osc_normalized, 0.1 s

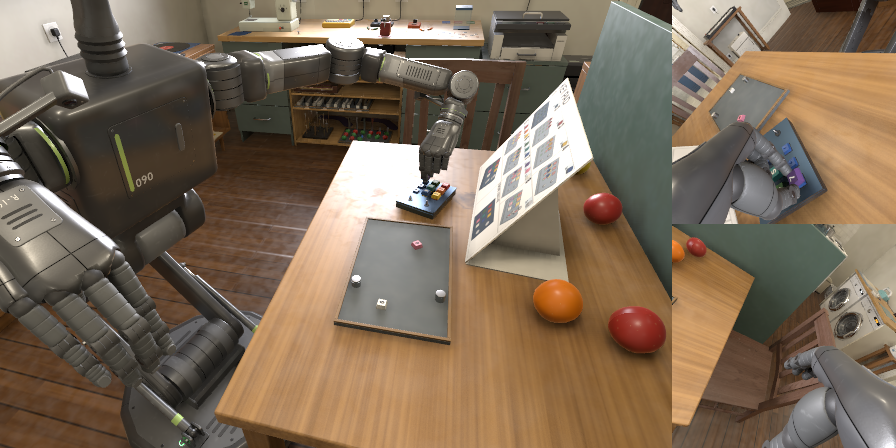R 410 -293 289, 0 0 -100, 100 0 0, 96, tips 15 -12 123, 21 106 124, 4 106 125, -13 107 122, -28 104 102. L 452 490 48, 0 0 -100, 13 99 0, 4, tips 16 -32 125, 16 -59 126, 7 -44 69, -10 -41 61, -22 -40 55. Camera 704 -387 560, -42 68 -60, 87 50 -4

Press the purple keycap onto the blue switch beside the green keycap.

[0.000, 0.000, 0.000, 0.000, 0.000, 0.000, -1.00, 0.000, 0.000, 0.000, 0.000, 0.000, 0.000, 0.000, 0.000, 0.000, 0.000, 0.000, 0.000, 0.000, 0.000, 0.000, 0.009, -0.050, 0.036, -0.002, 0.003, 0.014, 0.89, 0.000, 0.000, 0.000, 0.000, 0.000, 0.000, 0.000, 0.000, 0.000, 0.000, 0.000, 0.000, 0.000, 0.000, 0.000]
